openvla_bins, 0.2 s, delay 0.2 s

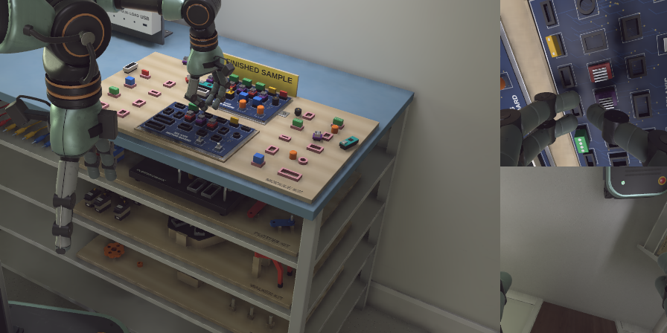R -206 44 842, -7 83 55, 13 -54 83, 126, tips 0 -75 146, 12 74 147, -12 74 147. L -95 -141 1533, 1 79 61, -73 43 -54, 6, tips 0 11 142, 12 -12 144, -12 -12 144. Base. Camera 1584, 6 -83 -55

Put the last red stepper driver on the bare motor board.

127 128 128 128 128 128 255 128 128 128 128 128 128 128 128 128 124 118 139 123 181 165 41 128 128 128 128 128 128 128 128 128 128 128 128
